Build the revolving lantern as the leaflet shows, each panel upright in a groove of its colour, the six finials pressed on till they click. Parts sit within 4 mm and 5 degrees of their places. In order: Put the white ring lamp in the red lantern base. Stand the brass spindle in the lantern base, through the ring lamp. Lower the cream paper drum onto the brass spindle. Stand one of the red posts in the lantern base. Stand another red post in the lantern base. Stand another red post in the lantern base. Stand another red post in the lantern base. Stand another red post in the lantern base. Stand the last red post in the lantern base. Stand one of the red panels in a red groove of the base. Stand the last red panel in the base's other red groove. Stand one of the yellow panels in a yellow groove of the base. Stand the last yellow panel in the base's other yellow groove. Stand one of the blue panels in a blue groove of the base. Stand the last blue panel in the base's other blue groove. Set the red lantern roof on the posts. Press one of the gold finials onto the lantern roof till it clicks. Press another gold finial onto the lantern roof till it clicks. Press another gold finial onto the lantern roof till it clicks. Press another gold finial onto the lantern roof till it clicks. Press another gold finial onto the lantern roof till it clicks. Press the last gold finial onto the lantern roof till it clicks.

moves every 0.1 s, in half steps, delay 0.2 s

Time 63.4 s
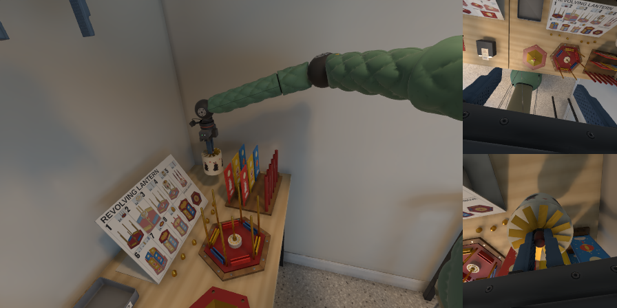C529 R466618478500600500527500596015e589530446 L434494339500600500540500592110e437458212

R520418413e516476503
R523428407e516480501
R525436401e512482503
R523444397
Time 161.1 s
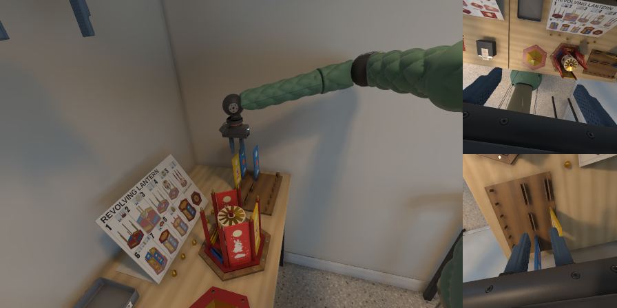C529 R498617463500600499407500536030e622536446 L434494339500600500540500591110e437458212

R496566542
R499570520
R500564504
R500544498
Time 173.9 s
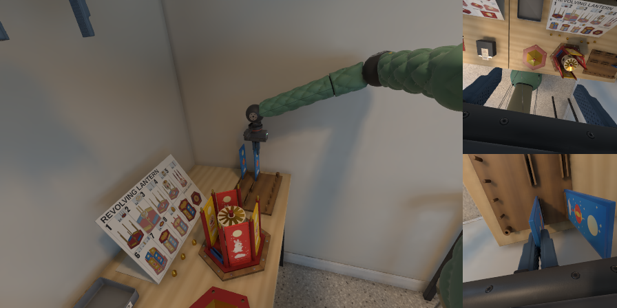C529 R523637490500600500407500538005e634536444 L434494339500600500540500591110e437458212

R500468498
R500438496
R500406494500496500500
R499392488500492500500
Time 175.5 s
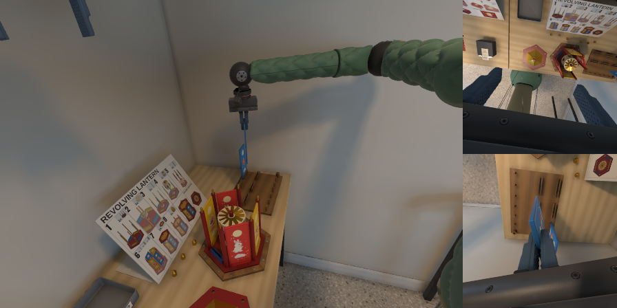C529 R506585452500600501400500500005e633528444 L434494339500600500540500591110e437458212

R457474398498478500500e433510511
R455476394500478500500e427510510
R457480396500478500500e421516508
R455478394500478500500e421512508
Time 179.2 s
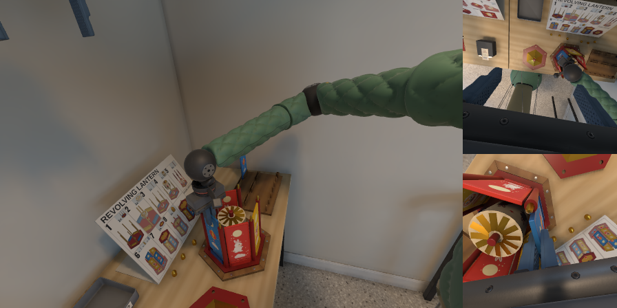C529 R473630372500600500425500434005e577556440 L434494339500600500540500591110e437457213

R500510498
R502510496
R502508496
R502508498
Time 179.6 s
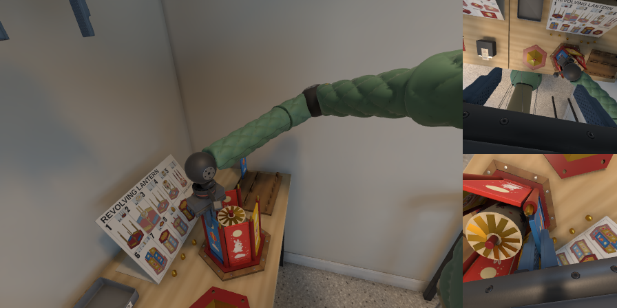C529 R473633372500600500425500434005e577558440 L434494339500600500540500591110e437457213

R500508498
R500508498
R500506496
R502506498
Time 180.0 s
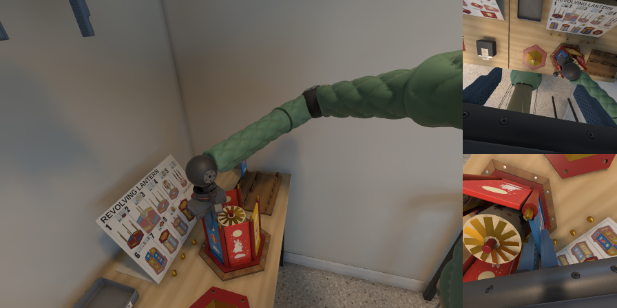C529 R473635372500600500425500434005e577559440 L434494339500600500540500592110e437457213

hold
R502500498
hold
hold
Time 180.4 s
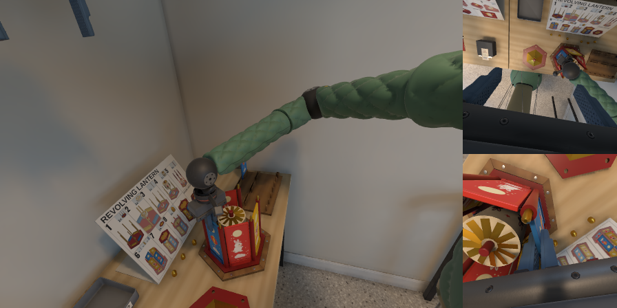C529 R473636372500600500425500434005e577559439 L434494339500600500540500592110e437457213

R502498496500500500510
R502498496500500500504
hold
R500496498
hold
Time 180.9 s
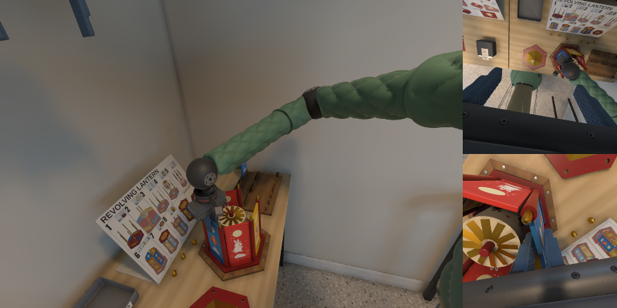C529 R473637372500600500425500434015e577559439 L434494339500600500540500591110e437457213

hold
R502492496
R502482496
R502472498
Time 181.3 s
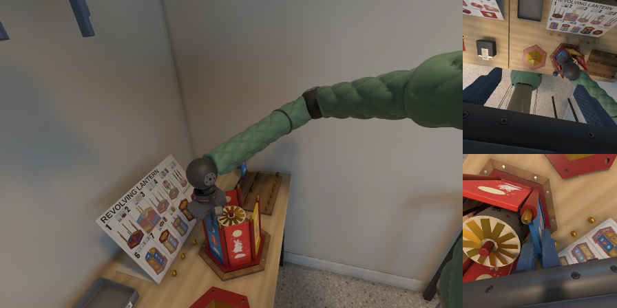C529 R473636372500600500425500434008e577559439 L434494339500600500540500591110e437457213

R500468498
R500466498
R500468496
R500466496
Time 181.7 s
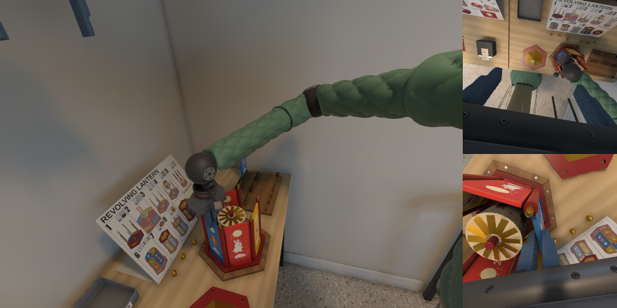C529 R473632372500600500425500434008e578558440 L434494339500600500540500591110e437457213

R502462496
R502462498e490486501
Re490488501
R500490496
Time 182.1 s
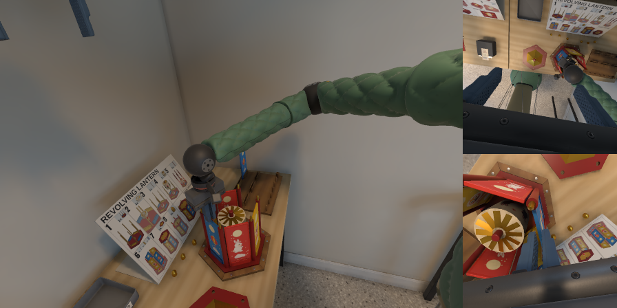C529 R473624372500600500425500434008e578554441 L434494339500600500540500592110e437457213

hold
hold
R502496500500510500522
R502494502500520500500
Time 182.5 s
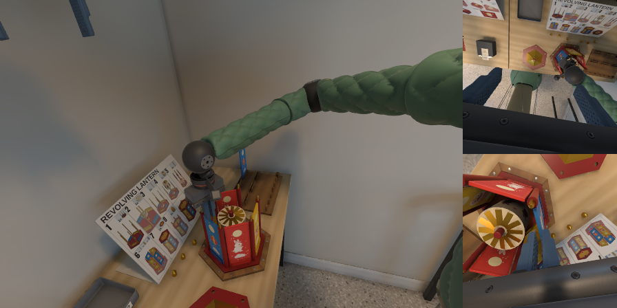C529 R473623372500600500425500434008e577553441 L434494339500600500540500591110e437457213

R506492508500530500500
R507490514500538500500
R509490522500540500500
R509488526500540500500
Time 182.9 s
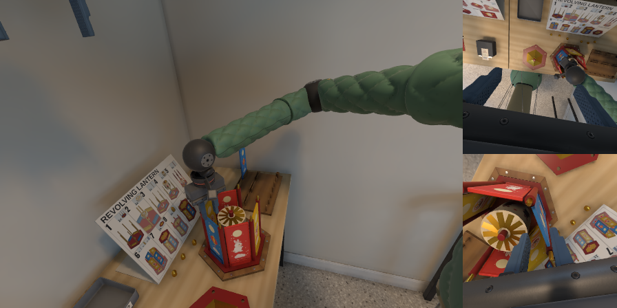C529 R473622374500600500413500450030e579553441 L434494339500600500540500591110e437457213

R509486528500538500500
R510484531500540500500
R510484535500540500500
R510484535500540500500
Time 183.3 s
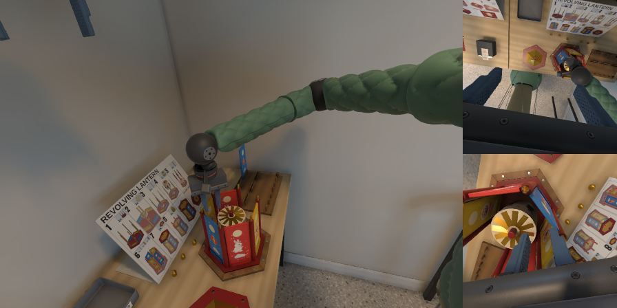C529 R475620380500600500403500476030e584553443 L434494339500600500540500591110e437457213

R512484537500540500500
R512484539502540500500
R512484539502540500500
R512486539500538500500
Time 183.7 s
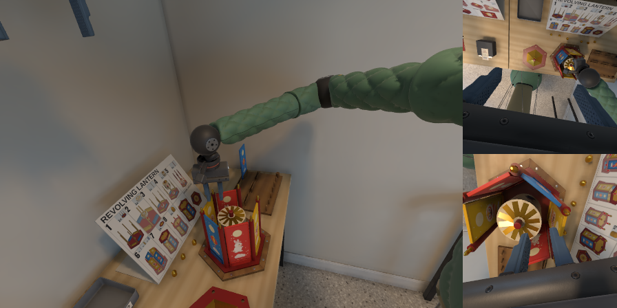C529 R477618388500600500400500505030e591551444 L434494339500600500540500592110e437457213

R514486543500540500500e520486505
R514484543500540500500
R514482543500540500500
R514484543500540500500
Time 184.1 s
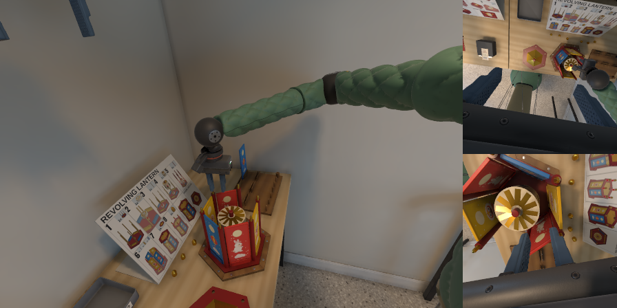C529 R480615397500600500406500533030e596548445 L434494339500600500540500591110e437458213

R514484545500540500500
R514484543500540500500
R514484543500540500500
R514486545502538500500
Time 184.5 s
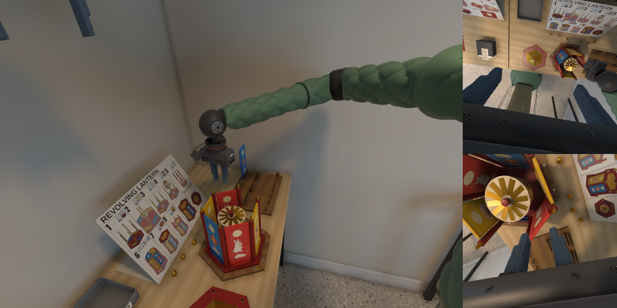C529 R482612407500600500419500558030e603546446 L434494339500600500540500591110e437458213

R514486547502538500500
R514486545500540500500
R514486545500540500500
R514486545500540500500
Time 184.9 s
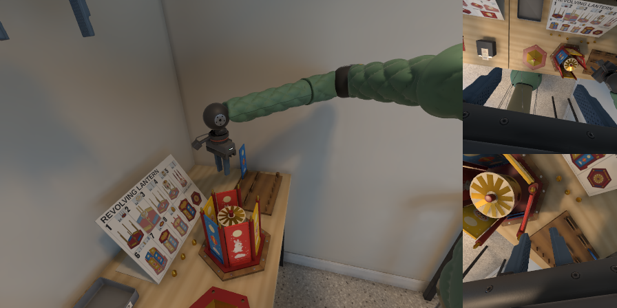C529 R485610417500600500438500579030e608544446 L434494339500600500540500591110e437458212

R514486545500540500500
R514486545500540500500
R514488545500538500500
R514488547500538500500e502494500
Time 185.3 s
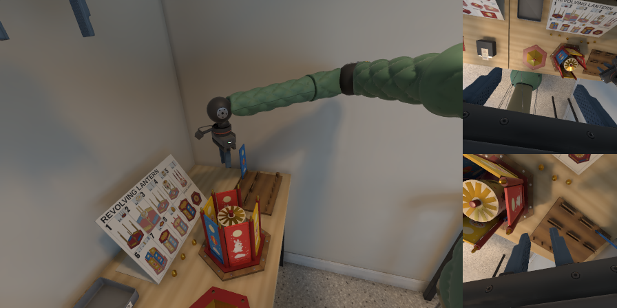C529 R487608427500600500463500593030e613542446 L434494339500600500540500591110e437458212

R516488547500540500500e502494500
R516488549502540500500e504496500
R516492547502540500500
R514490545500540500500
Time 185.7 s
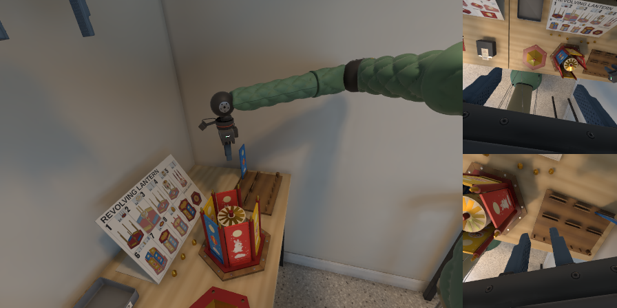C529 R490607437500600500490500600030e617539446 L434494339500600500540500591110e437457212

R514492545500540500500
R514492547500540500500
R514492547500540500500
R514492545500540500500
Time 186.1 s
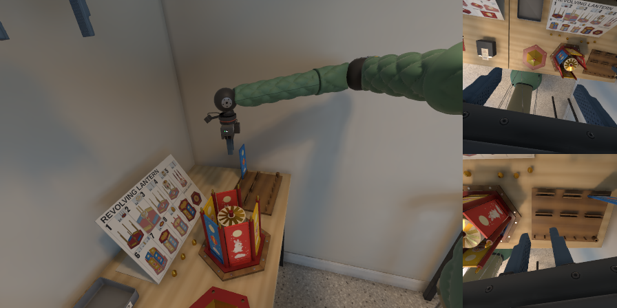C529 R492606446500600500515500599030e619539446 L434494339500600500540500591110e437458212

R514494545502540500500
R514496543502538500500
R514496545500540500500
R514496545500540500500
